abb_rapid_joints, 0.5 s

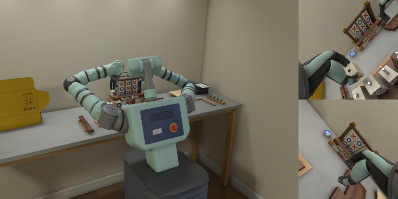R joints 93 67 -37 115 111 -119 96, 569 -174 964, -1 1 -100, 99 12 0, 41, tips 13 12 105, 18 66 106, 4 66 105. L joints 125 56 -64 113 121 -120 123, 523 52 1004, 0 1 -100, -100 3 0, 33, tips 12 -16 104, 18 -62 105, 3 -62 106. Torso joints 92. Base. Camera -990 629 1526, 82 -46 -34, -48 -88 2
T_ROB_R: MoveAbsJ [93.2,67.0,-37.2,114.6,111.2,-118.7,96.2], vmax, fine, tool0;
T_ROB_R: g_MoveTo 41.3;
T_ROB_R: Set_thumb [12.6,12.3,104.6];
T_ROB_R: Set_index [18.0,66.1,105.6];
T_ROB_R: Set_middle [3.5,66.3,105.3];
T_ROB_L: MoveAbsJ [124.6,55.7,-63.9,112.9,120.9,-120.4,123.1], vmax, fine, tool0;
T_ROB_L: g_MoveTo 33.4;
T_ROB_L: Set_thumb [11.6,-16.1,104.2];
T_ROB_L: Set_index [17.8,-62.1,105.2];
T_ROB_L: Set_middle [3.2,-62.1,105.5];
Set_torso [92.4];
Set_base [0.0,0.0,0.0];

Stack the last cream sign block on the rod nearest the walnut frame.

T_ROB_R: MoveAbsJ [77.2,67.9,-22.6,99.2,102.4,-108.2,62.8], vmax, fine, tool0;
T_ROB_R: g_MoveTo 40.9;
T_ROB_R: Set_thumb [12.4,12.5,104.6];
T_ROB_R: Set_index [17.2,66.2,105.6];
T_ROB_R: Set_middle [3.5,66.2,104.9];
T_ROB_L: MoveAbsJ [131.8,45.5,-68.6,110.8,123.6,-120.9,133.8], vmax, fine, tool0;
T_ROB_L: g_MoveTo 18.7;
T_ROB_L: Set_thumb [11.9,-27.0,102.3];
T_ROB_L: Set_index [17.5,-55.3,104.1];
T_ROB_L: Set_middle [3.3,-57.0,104.3];
Set_base [-0.1,0.0,0.0];
